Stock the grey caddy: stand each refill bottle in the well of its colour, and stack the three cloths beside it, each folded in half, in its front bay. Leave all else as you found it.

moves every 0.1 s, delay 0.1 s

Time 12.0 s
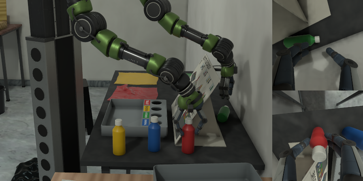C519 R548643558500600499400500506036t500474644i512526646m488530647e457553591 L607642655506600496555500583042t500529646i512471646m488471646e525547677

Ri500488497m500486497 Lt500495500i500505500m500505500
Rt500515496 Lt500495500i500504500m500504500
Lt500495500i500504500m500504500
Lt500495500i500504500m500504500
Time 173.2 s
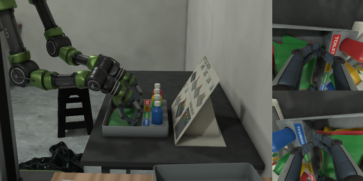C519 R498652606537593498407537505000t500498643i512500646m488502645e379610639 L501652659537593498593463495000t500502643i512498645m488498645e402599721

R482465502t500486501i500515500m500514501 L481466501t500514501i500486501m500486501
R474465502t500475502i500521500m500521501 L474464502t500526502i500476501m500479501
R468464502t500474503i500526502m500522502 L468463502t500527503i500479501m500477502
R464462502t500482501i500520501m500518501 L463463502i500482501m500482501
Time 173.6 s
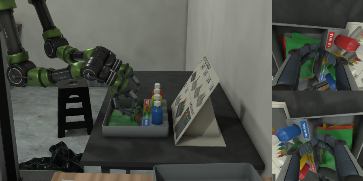C519 R492640606537593498407538505017t500481645i512514646m488516646e374611640 L495640659537593498593463495018t500519644i512484646m488484646e397602724

R462462502 L462463503
R463463502t500497500i500505500 L463463502
R465465502 L465465502
R470470502 L470470501
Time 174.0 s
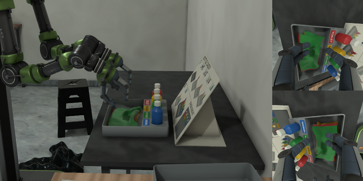C519 R480628607538593498408538505043t500469645i512530647m488529646e367612643 L483628660537593498593463495043t500531645i512471647m488470646e391604726

R477477502 L477477502
R486486502 L486486502
R493493501 L493493502
hold
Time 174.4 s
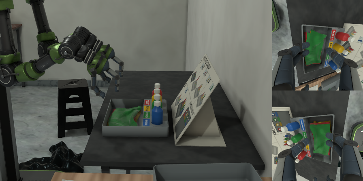C519 R472621608538593498407538505044t500469646i512530647m488530646e365612644 L475621661537593498593463495044t500531645i512471647m488470646e389605727

hold
hold
hold
hold
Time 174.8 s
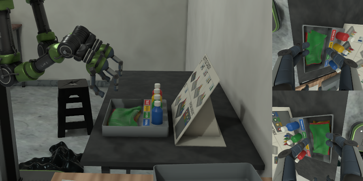C519 R472621608537593498407537505044t500469646i512530647m488530646e365612644 L475621661537593498593463495044t500531645i512471647m488470646e389605727

hold
hold
hold
hold
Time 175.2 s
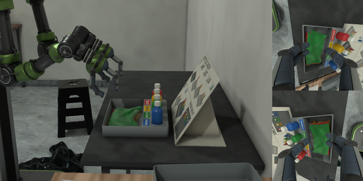C519 R472621608537593498407537505044t500469646i512530647m488530646e365612644 L475621661537593498593463495044t500531645i512471647m488470646e389605727

hold
hold
hold
hold
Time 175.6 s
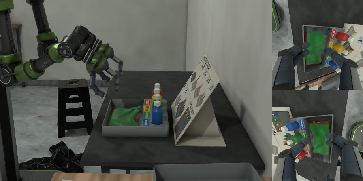C519 R472621608537593498407537505044t500469646i512530647m488530646e365612644 L475621661537593498593463495044t500531645i512471647m488470646e389605727

done
